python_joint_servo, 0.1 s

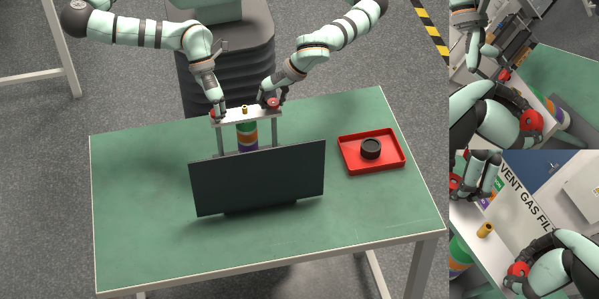R joints 89 52 -84 115 78 -82 106, 479 -77 222, 0 0 -100, 99 17 0, 20, tips 18 23 104, 18 55 105, 3 56 105. L joints 66 44 -51 89 125 -86 -17, 481 69 222, 0 0 -100, 6 100 0, 22, tips 12 -20 104, 19 -56 105, 4 -54 105. Torso joints 341. Base. Camera 1727 -168 1479, -66 5 -75, 17 98 -8
right.servo_j([1.553, 0.906, -1.467, 2.011, 1.359, -1.432, 1.846])
right.gripper.move(0.020)
right.move_thumb(0.018, 0.023, 0.104)
right.move_index(0.018, 0.055, 0.105)
right.move_middle(0.003, 0.056, 0.105)
left.servo_j([1.160, 0.759, -0.887, 1.547, 2.179, -1.503, -0.303])
left.gripper.move(0.022)
left.move_thumb(0.012, -0.020, 0.104)
left.move_index(0.019, -0.056, 0.105)
left.move_middle(0.004, -0.054, 0.105)
torso.move(0.341)
base.move(0.000, 0.000, 0.000)

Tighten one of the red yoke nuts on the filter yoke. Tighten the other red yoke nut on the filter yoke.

right.servo_j([1.615, 0.840, -1.518, 1.992, 1.451, -1.620, 2.180])
right.gripper.move(0.005)
right.move_thumb(0.019, 0.049, 0.093)
right.move_index(0.017, 0.035, 0.097)
right.move_middle(0.004, 0.046, 0.101)
left.servo_j([1.200, 0.701, -0.891, 1.427, 2.348, -1.686, -0.506])
left.gripper.move(0.008)
left.move_thumb(0.016, -0.050, 0.093)
left.move_index(0.017, -0.036, 0.097)
left.move_middle(0.004, -0.045, 0.101)
